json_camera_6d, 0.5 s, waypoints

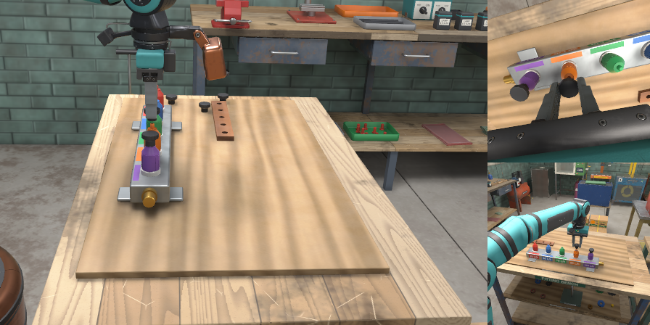R -176 -103 1157, -5 92 40, -10 -40 91, 28. Camera 525, 5 -92 -40
{"arm": {"position": [-0.176, -0.103, 1.157], "rotation": [-0.994, -0.009, -0.107, -0.095, -0.402, 0.911], "gripper": 0.028}}

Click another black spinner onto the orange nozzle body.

{"arm": {"position": [-0.177, -0.094, 1.162], "rotation": [-0.994, -0.007, -0.107, -0.095, -0.402, 0.911], "gripper": 0.017}}
